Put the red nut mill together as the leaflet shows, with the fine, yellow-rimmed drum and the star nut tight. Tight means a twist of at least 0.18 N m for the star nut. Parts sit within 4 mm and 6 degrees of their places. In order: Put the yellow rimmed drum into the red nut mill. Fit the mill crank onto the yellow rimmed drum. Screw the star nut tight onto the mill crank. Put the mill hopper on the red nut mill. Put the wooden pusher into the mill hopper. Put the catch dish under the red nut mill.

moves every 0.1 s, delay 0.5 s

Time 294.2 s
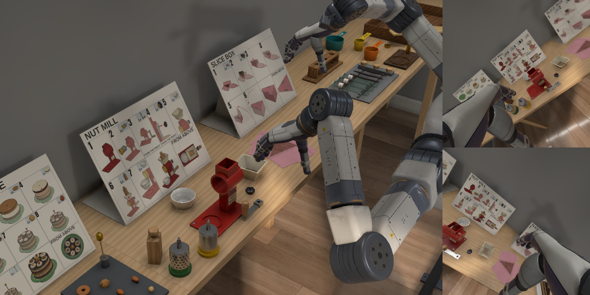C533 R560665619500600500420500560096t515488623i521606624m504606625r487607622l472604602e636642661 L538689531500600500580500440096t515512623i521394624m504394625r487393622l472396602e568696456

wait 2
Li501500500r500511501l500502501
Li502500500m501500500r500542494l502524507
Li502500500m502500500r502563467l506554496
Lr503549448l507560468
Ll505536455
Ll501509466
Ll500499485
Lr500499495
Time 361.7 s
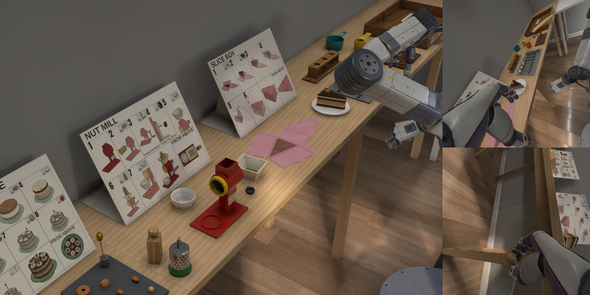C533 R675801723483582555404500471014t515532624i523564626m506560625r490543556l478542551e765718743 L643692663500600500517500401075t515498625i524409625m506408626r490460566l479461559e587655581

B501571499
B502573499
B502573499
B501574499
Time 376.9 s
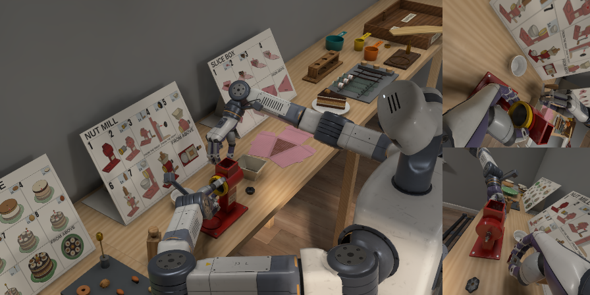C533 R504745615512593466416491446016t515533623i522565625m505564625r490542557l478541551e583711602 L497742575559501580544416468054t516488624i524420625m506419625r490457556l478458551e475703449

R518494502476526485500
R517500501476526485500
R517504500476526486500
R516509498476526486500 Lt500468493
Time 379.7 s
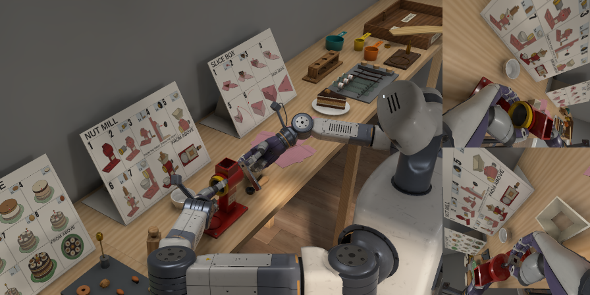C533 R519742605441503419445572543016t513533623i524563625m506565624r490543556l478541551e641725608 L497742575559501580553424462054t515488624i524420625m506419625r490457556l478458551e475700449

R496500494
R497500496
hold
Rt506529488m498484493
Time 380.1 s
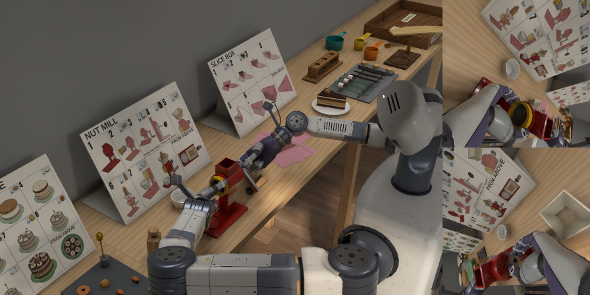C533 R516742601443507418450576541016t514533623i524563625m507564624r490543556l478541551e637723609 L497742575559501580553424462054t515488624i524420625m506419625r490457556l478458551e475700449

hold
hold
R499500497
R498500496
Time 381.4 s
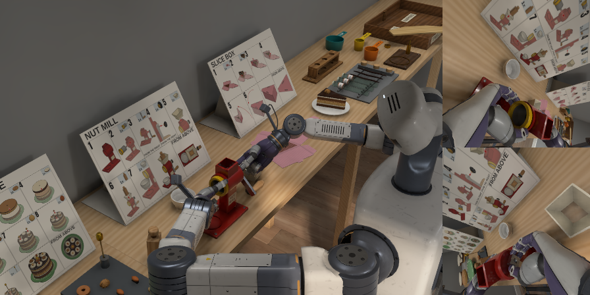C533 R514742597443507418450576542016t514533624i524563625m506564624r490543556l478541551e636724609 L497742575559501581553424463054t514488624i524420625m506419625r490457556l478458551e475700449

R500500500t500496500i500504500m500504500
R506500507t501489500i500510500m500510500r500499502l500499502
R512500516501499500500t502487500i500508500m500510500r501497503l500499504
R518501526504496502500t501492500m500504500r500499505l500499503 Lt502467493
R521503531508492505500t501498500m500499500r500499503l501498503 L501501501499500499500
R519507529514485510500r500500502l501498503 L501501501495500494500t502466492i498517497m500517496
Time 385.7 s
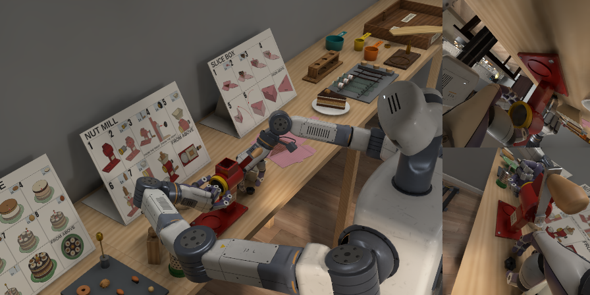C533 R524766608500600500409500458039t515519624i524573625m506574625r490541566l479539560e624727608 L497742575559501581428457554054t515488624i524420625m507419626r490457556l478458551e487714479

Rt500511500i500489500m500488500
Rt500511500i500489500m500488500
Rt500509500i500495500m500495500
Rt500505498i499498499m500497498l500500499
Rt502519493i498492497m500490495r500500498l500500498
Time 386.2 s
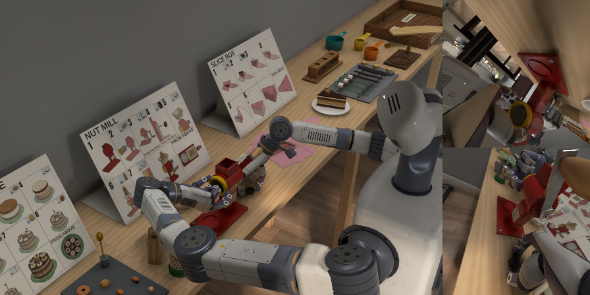C533 R524769608500600500408500461039t515519624i524573625m506574625r490541566l479539560e625728608 L497742575559501580428457554054t515488624i523420625m507419626r490457556l478458551e487714479

Rt503532487i497485494m500483492r500500497l500500497
Rt504535485i497483494m499482492r500500497
R500499501i498483494m499481492r500500497l501500497
R500493501i498483494r500500497
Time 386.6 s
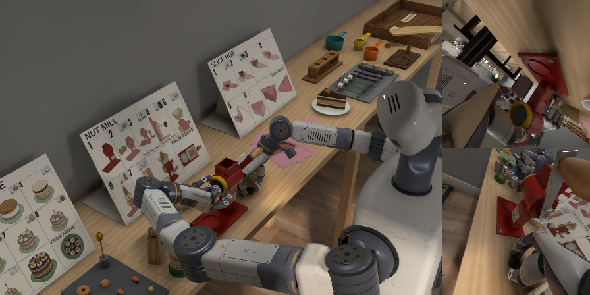C533 R524769608500600500408500460024t515526625i524564626m506565626r490541566l479539560e625728608 L497742575559501580428457554054t515488624i524420625m507419626r490457556l478458551e487714479

R499484502499500500500t502527490i498487496m500484493r500500497l501501498
R497472508493503499500t501523492i497489497m499486494r500500497l500500498
R494463516484507498500l500500498
R489457529475512498500r500501497l500500498
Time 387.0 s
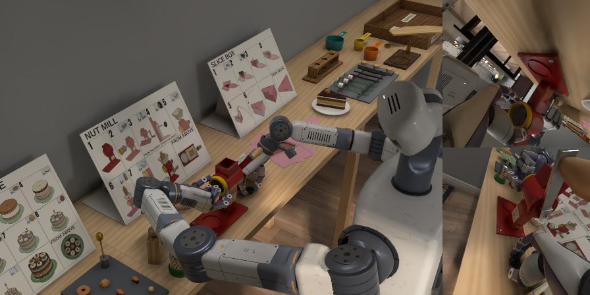C533 R524769608500600500408500460021t516528624i523564625m506565625r490541563l479539557e625728608 L497742575559501580428457554054t515488624i524420625m507419626r490457556l478458551e487714479

R485456539469515498500
R485460542467517500500
R489467536467518502500t501525491i498487496m500485494r499501499l500501499
R494475528467519505500t501529489i498485495m500483493
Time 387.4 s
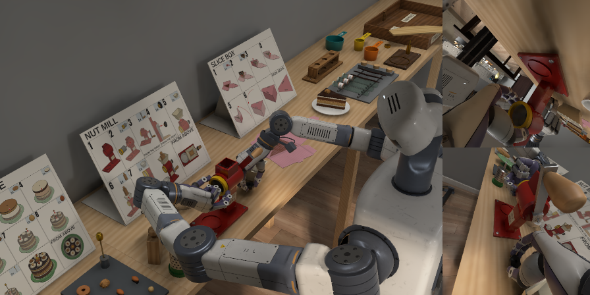C533 R523763609500600496408499462021t516528624i524564625m506565625r490541559l479540554e624727609 L497742575559501581428457554054t515488624i524420625m507419626r490457556l478458551e487714479

R498483520468519507500t500525491i499487496m500485494r499501499l500501499 Lt502469493
R503493507469519510500t501529489i498486495m500484493r500501499l500501499e523523494
R508500495469518513500t502532487i497484494m500482491e538535489
R513509479469517516500t502529489i498486495m500483492 Lt503467493m499516496
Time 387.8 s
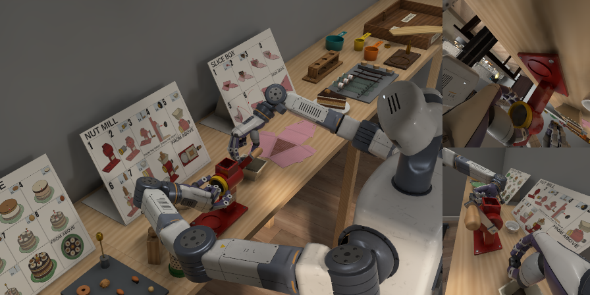C533 R518745621497591458402489483021t516528624i523564625m505565625r490541557l479540552e612722610 L497742575559501580428457554054t515488624i523420625m507419626r490457556l478458551e487714479

R514515466471515518500t502532487i498485494m500482491
R512519456474512518500t502534486i498484494m501481491
R507518454478509517500i497486495m501481491
R501513463485506513500i497488496
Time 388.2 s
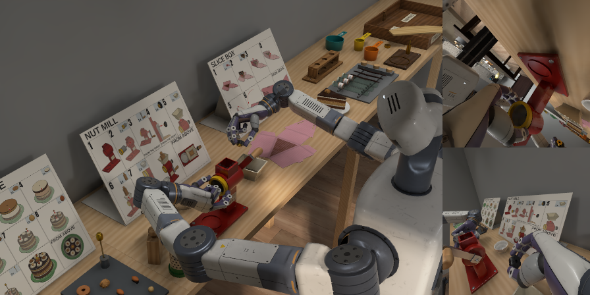C533 R516736628473562426404478516020t515529623i524563625m505565626r490542556l478541551e613725608 L497742575559501580428457554054t515488624i523420625m507419626r490457556l478458551e487714479

R497507476491503508500i498490496m498479490
R497503488496501504500
R498502495498500502500
hold
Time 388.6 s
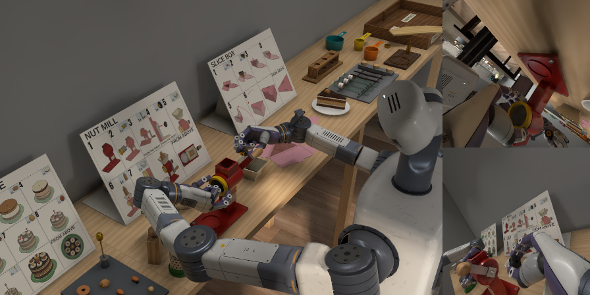C533 R520739616447521418417469546019t515529624i524560624m505565625r490543556l478542551e631746597 L497742575559501580428457554054t514488624i523420625m506419626r490457556l478458551e487714479

hold
hold
R500499498
R499498496
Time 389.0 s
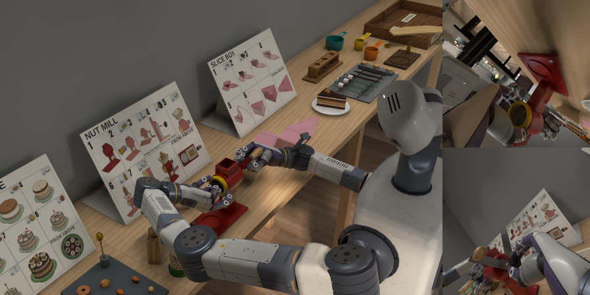C533 R519742605440501420424466556017t514530624i524558624m504566626r490543556l478542551e633757585 L497742575559501580428457554054t514488624i523420625m506419626r490457556l478458551e487714479

R498498494
R497499493
R496499493
R496500494i498492497m502478489e501499501
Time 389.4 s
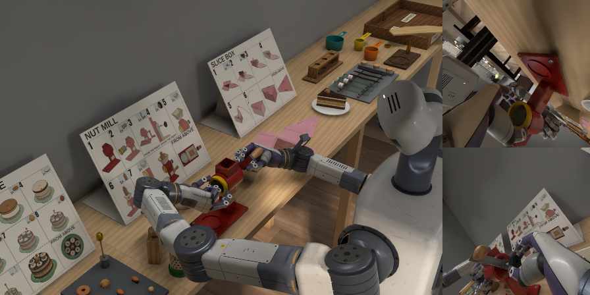C533 R519742605440500420425466556017t514530624i524558623m503566626r490543556l478542551e633758585 L497742575559501580428457554054t514488624i523420625m506419626r490457556l478458551e487714479

R496500495
R498500497
R499499498501500500500
Rt504532486m498479490
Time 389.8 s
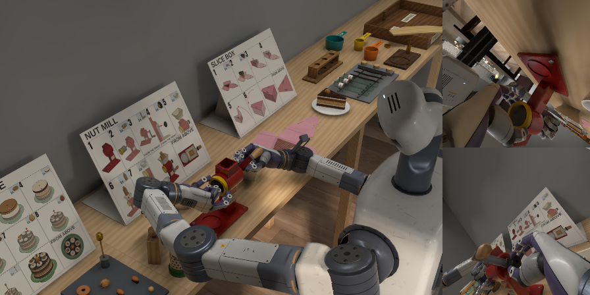C533 R518741602441500420424466556017t514530624i524558623m503566626r490543556l478542551e633758584 L497742575559501580428457554054t514488624i523420625m506419626r490457556l478458551e487714479

hold
hold
R500500500492500489500 L501499501507500511500
R500499501484500477500 L501499501516500522500
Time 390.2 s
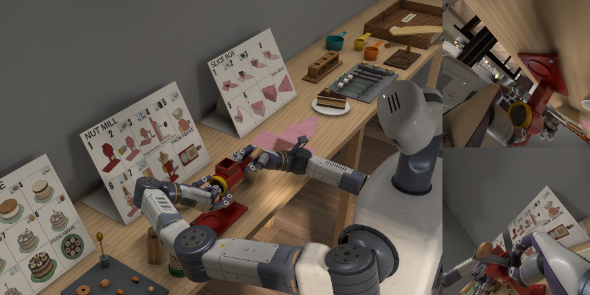C533 R517741601440500420425466556018t514529624i524559624m508566625r490543556l478542551e633758584 L497742575559501580428457554054t514488624i523420625m506419626r490457556l478458551e487714479

R499499500477499468500 L501499501523501532500
R498499500474499463500t505530488i497492498m498480491 L500499501527501538500
R499500501472500460500t507532486i497491497m498479490 L500499501528501540500
R499501501471500459500 L501499500528501541500t501466493i499517497m501516496
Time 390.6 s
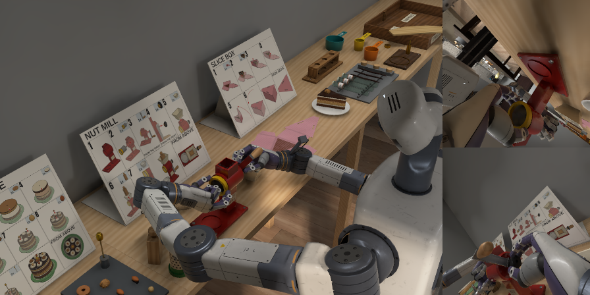C533 R517741601440500420424467556018t514529624i525559624m507566625r490543556l478542551e633758584 L497742575559501581428456554054t514488624i523420625m506419626r490457556l478458551e487714479

R499501501470500458500i497489496 L501500500529500542500e491496466
R499501502469500456500e477461520 L500500501530500544500
R499501502471500456500 L500500501530501542500
R499501501474500462500 L501500500526501537500t503467493i498516497
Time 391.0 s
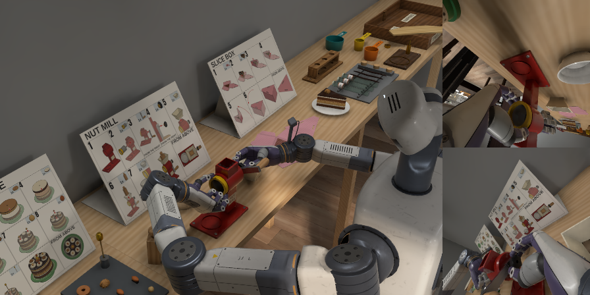C533 R516741601441500419421522557019t513529624i524560624m506566625r490543556l478542551e642741598 L497742576559501581459415532054t515488624i523420625m505419626r490457556l478458551e481712467

R499501501477500467500t505533485i497487495m500478489 L501500500522500533500e498495486
R500501501478500470500 L501500500521500530500
R500501501480499472500t505530487i498489496m499480490 L502500500520501528500e506525488
R500501501480499472500t505533486i497488496m496478490 L502501500519500527500e515551487
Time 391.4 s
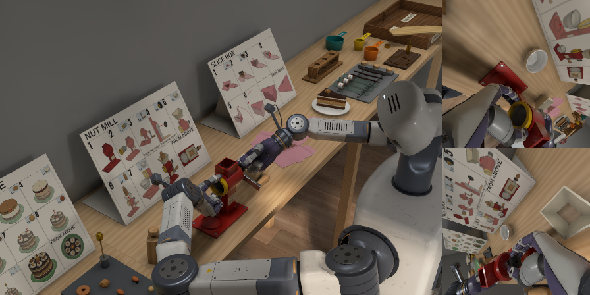C533 R516741601441500419454582534019t515529624i524561625m506566625r490543556l478542551e638721610 L497742575559502581516402490054t514488624i524420625m507419626r490457556l478458551e477711453

R500501501480500473500t506534485i497489496 L501500501519499527500
R501501502480500472500 L501500501520499529500
R502500503480500472500i498488495 L501500501521500529500
R502501503483500476500 L500501501518500524500
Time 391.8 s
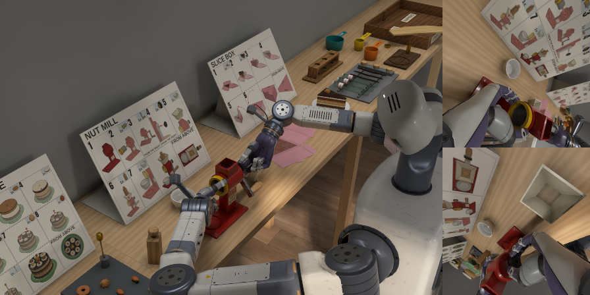C533 R516742601440500420497600503019t515529624i524561624m509566625r490543556l478542551e626715613 L497742575560501580555427460054t515488624i524420625m507419625r490457556l478458551e477711446

R502501503487500484500 L500501500513500517500
R502500503493500492500t502533485i498487495 L501502500507499509500t500467493m500518496
R502500503497500497500
hold
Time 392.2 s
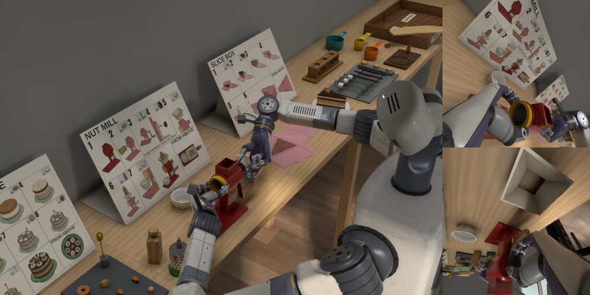C533 R515742602441501419535590475018t517529624i523561625m504565625r490543556l478542551e613714612 L497742575560502580576466444054t516488624i523419625m506418626r490457556l478458551e483730441

hold
R501501502t500526490i498490496m501482491
R500501501500501502500t500511497i499496499m501493497 L500501501499500499500
Rt500499500i500501500m500501500
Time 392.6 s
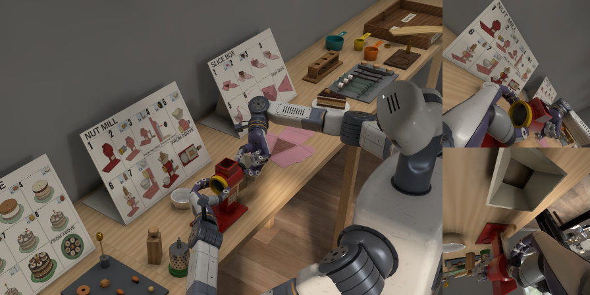C533 R516742602441500419552577463018t517530624i524561624m504565625r490543556l478542551e603714610 L498742575560501580580492441054t516487624i523419625m506418626r490457556l478458551e490742440

R500500501502501504500t500497500i500503500m500503500 L500501501498500497500
R500499500508500512500t501496500i500504500m500504500e516497505 L500502501492499488500
R501499500515500521500t499493500i500507500m501505499r500499502l500499501 L500501501485499479500
R501499500520500529500t499495500m502505499r500498506l501498505 L500501501479499471500
R502499500523500532500m502501500r500499504l500499504 L501501501476500467500
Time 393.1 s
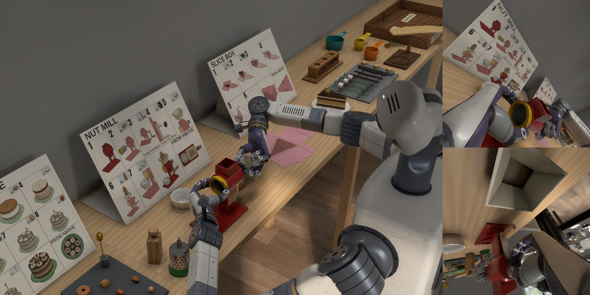C533 R516742601441500419552576462020t517529624i524562625m504566626r490543556l478542551e603714610 L498742575560501580580492441054t515487624i523419625m506418626r490457556l478458551e490742440

R502499500524500534500t499500500r500499507l501498504 L500501501475500466500e476443513
R502499500523501534500t499500501l501499504 L500501501475499467500t503469494m499518496e486461513
R502500499522501533500i500500501m501499500r500499504l501499504 L500501501476499468500
R501500499525501535500r500500502l500500502 L501501501475500465500
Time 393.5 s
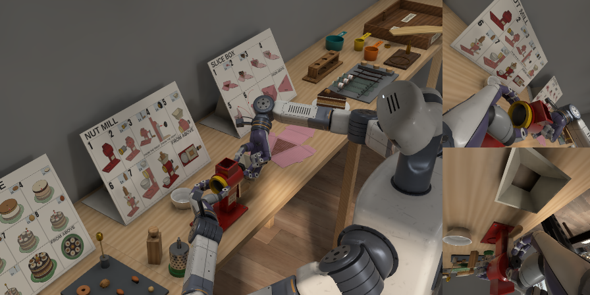C533 R515742602441500419535590474032t517523624i524569625m504571625r490542557l478541551e609713612 L497742575559501581577469444054t513487624i524419625m507418626r490457556l478458551e487737440

R501501499528500540500l500500501e536511494 L500501501471500460500t504467493
R501501500530500543500 L501501501469500456500
R501501500530500544500 L501500501469500456500t505465492
R500500500529501542500 L501500501471500458500
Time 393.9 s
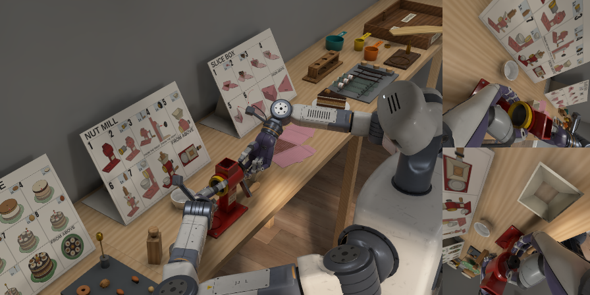C533 R516742601441500419491599507034t516522624i524571625m506572625r490540565l479539558e625715613 L497742575559501581551422464054t513488624i524420625m507418626r490457556l478458551e478717445

R500501500529501541500 L501500501471500459500
R500501501528501541500 L500500501471500460500t504466493
R501502502526501538500 L500500502473500463500
R501502502522501534500 L500500502476500467500t504467493i499516498
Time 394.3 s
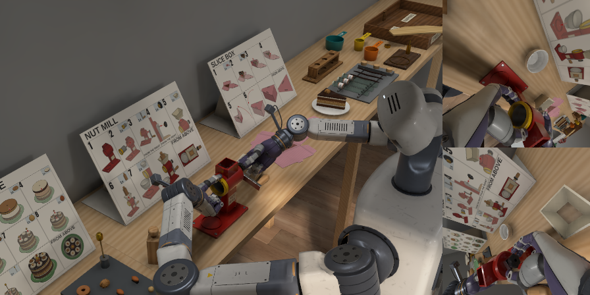C533 R516742601441500419442570542034t515522625i524571626m507571625r490540566l479539559e639720610 L497742575559501581500400502054t513488624i524420625m506419626r490457556l478458551e478714453

R501502501517501527500 L501501501482499474500
R501502500512501519500e482522478 L501501501487499482500t504468493m500516496
R501501500507500510500 L501501501493500490500
L500501502497500496500
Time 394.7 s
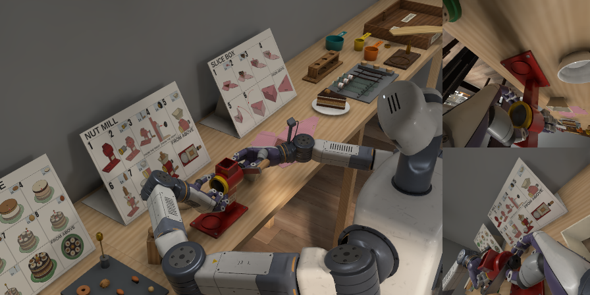C533 R516741601441501419419507558034t515522625i524571626m507571625r490540566l479539559e642740599 L497742575559501580448424539054t514488624i524420625m506419626r490457556l478458551e482715467

Lt503469494i498515498
hold
hold
Rt500511500i500494500m500490500
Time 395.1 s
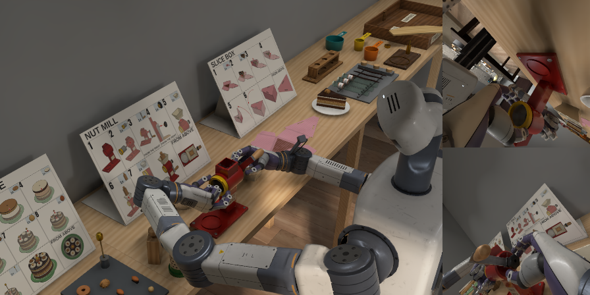C533 R516742601440500420424467556034t515522625i524571626m507571625r490540566l479539559e634757585 L497742575560502580429455554054t515488624i524420625m507419626r490457556l478458551e487717478

Rm500489500
R500500500499500499500t500506500i500493500m500494500 L500501501500499501500
Rt500503499i500498500m500498499
R500500500499500499500t501517494i499492497m499492496r500500499l500501499 L500501501501500501500
R500500500498500498500t503530488i498487495m499486493r500500497l501500498 L501501501502500503500
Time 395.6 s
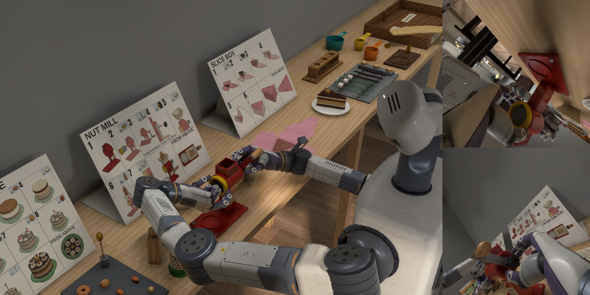C533 R516742601441500420424466556034t515522625i524571626m507571625r490540566l479539559e633757585 L497742575560501580428457554054t515488624i524420625m507419626r490457556l478458551e488717479

R500500500493500490500t504537484i497482494m499482492l501500497 L501501501507500511500
R500500500486500479500t503529489i497487496m499485494r500500497l501501497 L500500501514500521500e488494478
R500499500479500469500t503527490m499486494r500500497l501500497 L500500501521500530500t502468493i498516497
R499499500474500463500r500500497l500500498 L500500501526501537500
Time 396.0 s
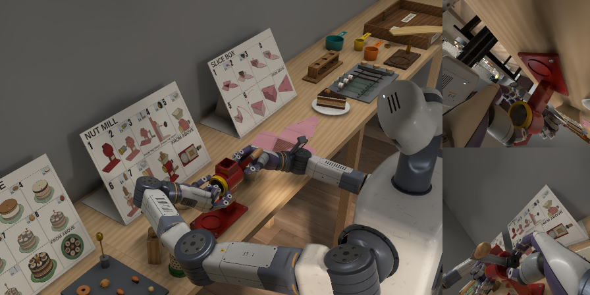C533 R516742601441500420424467556024t515526625i524566626m507566626r490540566l479539559e633757585 L497742575559501580428457554054t515488624i524420625m507419626r490457556l478458551e488717479

R500500500472500461500r500500497l500500498 L501500501528501540500t501467493e486494464
R500500500471500459500 L501500501529501541500t502466493i498517498m500517496
R500500500470500457500t503529489i498486495m500486494r500501497l500501498 L501500500529500542500
R500500501469500455500t503528490i498487496 L500500501530500544500
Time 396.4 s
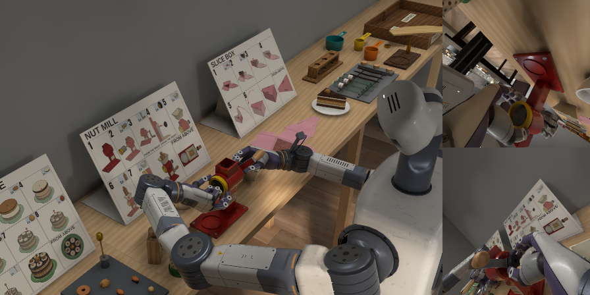C533 R516742601441500419421483558021t515529624i524565625m506565625r490540563l479539556e637752589 L497742575559501580435442549054t516488625i524420625m506419626r490457556l478458551e485716475

R500501501468501454500t503529489i498486495 L500500501531500545500
R500501501469501455500r499501499l500501499e464480510 L500500501530500544500e498502475
R500500501470500457500 L501500500529500542500e499502480
R500500501472499461500t504532487i498484495m500484493r500501499l500501499 L502500500527501538500t501467493i499517497e506521484
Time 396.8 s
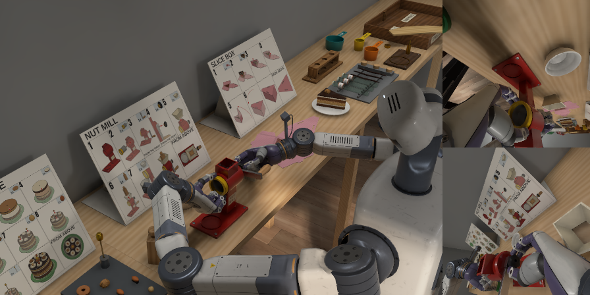C533 R516742601441500419428546552021t515529624i523565625m505565625r490540559l479540553e643728606 L497742575560501580478404517054t516488624i524420625m506419626r490457556l478458551e480714460

R500500501475499465500t504535485i498482494m500482492r500501499 L502500501525501535500e516544486
R500500501477500467500t504538483i497481493m500481491 L501500501523500533500
R500500501478500469500i497482493r500501499 L501500501523500532500
R501500501480500473500t505537483 L501501501520500528500
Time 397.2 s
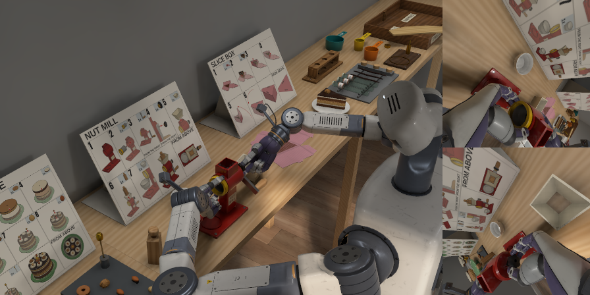C533 R516742601440500420474595519021t515529624i523565625m505565625r490541557l478541552e632716612 L497742575559502581537411474054t516488624i523420626m506419626r490457556l478458551e478716448

R500501500485500480500 L500501501515499520500
R501500500490500487500t505536484m500481492 L501500501510499512500
hold
R500500501498500499500t504530488i497486495m500485493 L500501501501500501500
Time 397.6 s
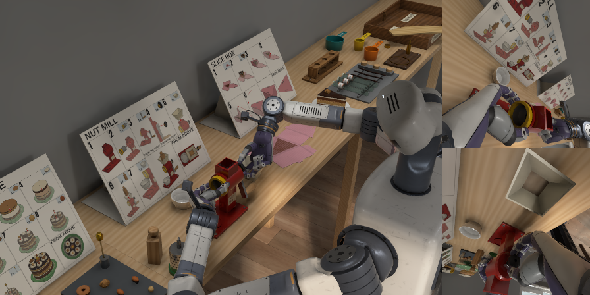C533 R516742601440501420524595483020t514529624i524564625m505565625r490542556l478542551e617712613 L497742575560502580572454447054t516488624i524419625m507419626r490457556l478458551e482728442

Rt504528490m500485494
Rt505530488i497485495m499484493
Rt504526491i498487496m499486494
Rt501510497i499495498m500495498
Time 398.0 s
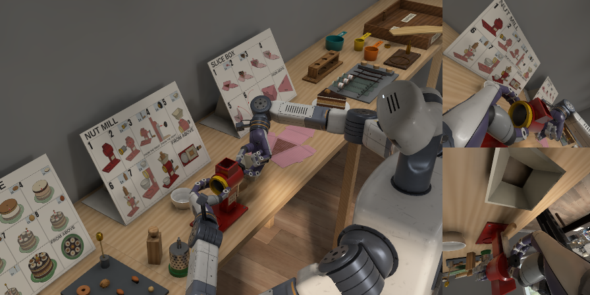C533 R516742601440501420551578463020t514529624i524564625m506565625r490543556l478542551e605712611 L497742575560502580580490441054t515488624i524419625m507418626r490457556l478458551e490742440

R501500500500500501500t499499500i500501500m501501500
Rt499497500i500503500m501503500
R500501500501500503500t499495500i500504500m500504500 L500501501498500497500
R500501500507500511500t500493500i500506500m500506500r500499502l500499501 L500501501492499489500
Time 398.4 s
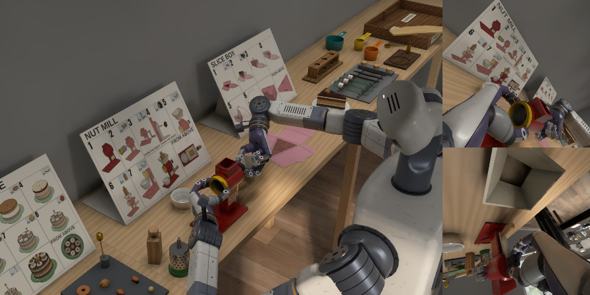C533 R516742601441501420552576462021t514529624i524565625m506565626r490543556l478542551e604713611 L497742575560502580580492441054t515488624i524419625m507418626r490457556l478458551e490742440

R501500500514500520500t501496500i500504500m500504500r500498506l501498505 L500501501485499479500
R501499500520500528500i500501500m500501500r500499504l500499504e537499507 L501501501480499471500
R501499500523500533500t501501500r500499507l500499503 L501500501476500467500
R501500500525500535500m500499499l501498503 L500501501474500465500
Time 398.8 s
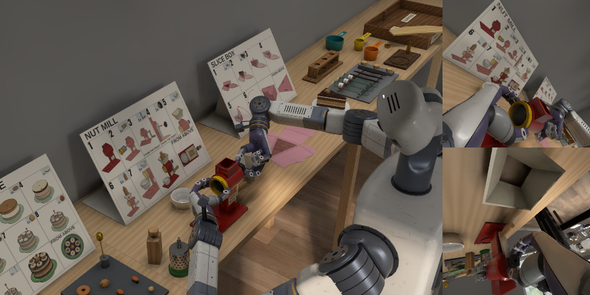C533 R516742601441500419552577462026t514527625i524567626m506567626r490543556l478542551e605713611 L497742575560502580580492441054t515488624i524419625m507418626r490457556l478458551e491742440

R501500501525501535500r500499504 L500501501474499465500e485462514
R501500501525501535500r500500502l501499502 L500501501475499465500t503469494i498516498m499517496
R501500500527500538500l500500501e538508496 L500501501473500462500
R500500500529500542500 L500501501470500458500
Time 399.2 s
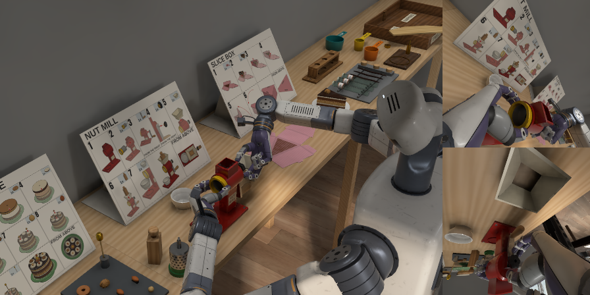C533 R516742601441500419531592477036t515521624i524572626m506572626r490541560l478540555e613713613 L497742575559501581575463445054t514488624i524420625m507418626r490457556l478458551e485733441

R500500500531500544500l500501501 L501500501468500456500
R501501500530500543500 L501500501469500457500t504468493
R500500500528500542500l500501501 L501500501471500458500
R500501500528501541500 L500500502471500459500
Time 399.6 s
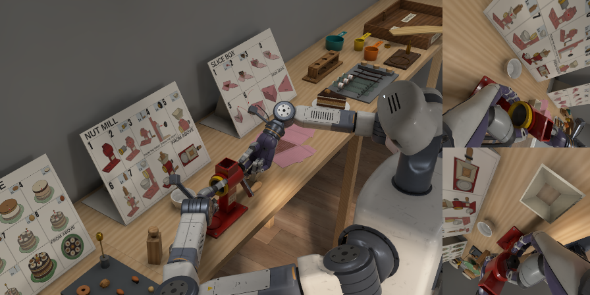C533 R516742601441500420484598512034t515522624i524572626m506571625r490540565l479538558e629715613 L497742575559501581545417468054t514488624i525420625m507418626r490457556l478458551e478718446

R500501501527501540500 L500500502472500460500
R501502501525501537500e485563457 L500500502474500463500
R501502502522501533500 L501501501477499467500
R500502501516501525500 L501501501483499476500
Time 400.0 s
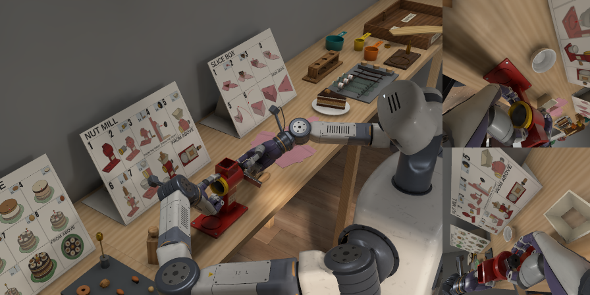C533 R516741601442501419435560547034t515522624i524572626m506571625r490540566l479539559e641723608 L497742575559502581490401509054t514488624i524420625m507419626r490457556l478458551e479715457

R500501500511500518500 L501501501488500483500
R501501499505500509500 L500500502494500491500
R501500500
hold
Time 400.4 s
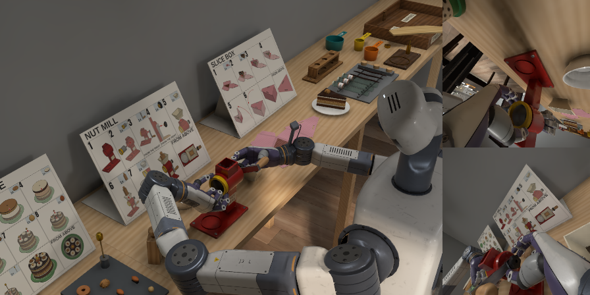C533 R516742600441501419419497559034t515522624i524572626m506571625r490540566l479539559e640747594 L497742575560501580442431544054t514488624i524420626m507418626r490457556l478458551e484716471

hold
R500500500500500500500
Rt500511500i500489500m500489500
Rt501509498i499495499m500497499r500500499 Lt504469493
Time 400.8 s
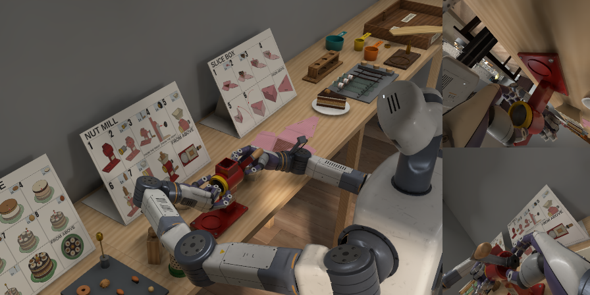C533 R516742601440500420424466556034t515522624i524572626m506571625r490540566l479539559e633757585 L497742575560501580428457554054t515488624i524420626m507418626r490457556l478458551e488717479

R500500501499500499500t500503500i500496500m500497500r499500500 L501501501500499501500
Rt501509498i499494499m500495499
R500500501t502522493i499487496m499488496r500500498l500500498 L500501502501500501500
R500500500500500499500t504536485i497481493m499483492r500500497 L500501502501500501500
R500500501496500494500t504537483i497481493m499482492l501500497 L500501502504500506500
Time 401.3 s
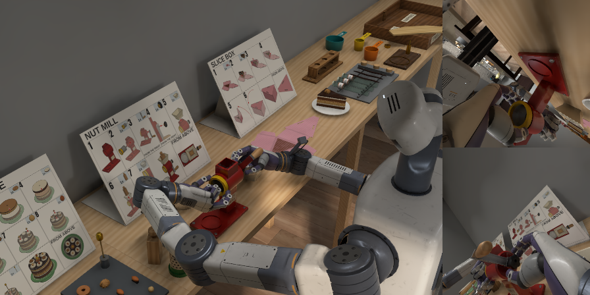C533 R516742601440500420425466556029t515525625i524569626m506569625r490540566l479539559e633758585 L497742575560501580428457554054t515488624i524420626m507418626r490457556l478458551e488717479

R500500501489500485500r500500497e517479520 L500501501510500515500e490495483
R500500500482500474500t504536484r500500497l501501498 L501501501518500526500
R500500500476499466500l501501498 L501501501524500534500t500469493i498517497
R500500500472500461500r500500497l500500498 L500500501528500539500
